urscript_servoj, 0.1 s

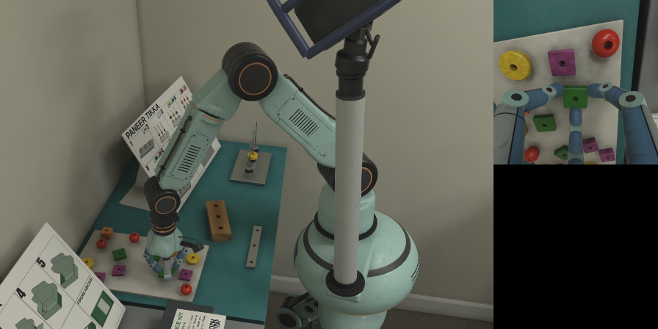R joints -38 31 113 -10 29 -19, 338 283 32, 0 0 -100, 41 91 1, 35, tips 0 -26 146, 21 14 147, -21 12 146. Torso joints 269. Base. Camera -152 996 978, 30 -76 -58, -92 -39 4
servoj([-0.6608, 0.5453, 1.9736, -0.1790, 0.5102, -0.3372])
rq_move(192)
set_thumb([0.000, -0.026, 0.146])
set_index([0.021, 0.014, 0.147])
set_middle([-0.021, 0.012, 0.146])
set_torso([0.269])
set_base([0.000, 0.000, 0.0000])

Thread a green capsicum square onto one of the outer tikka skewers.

servoj([-0.6385, 0.4930, 2.0090, -0.1685, 0.5246, -0.3701])
rq_move(219)
set_thumb([0.000, -0.020, 0.144])
set_index([0.013, 0.008, 0.143])
set_middle([-0.015, 0.009, 0.144])
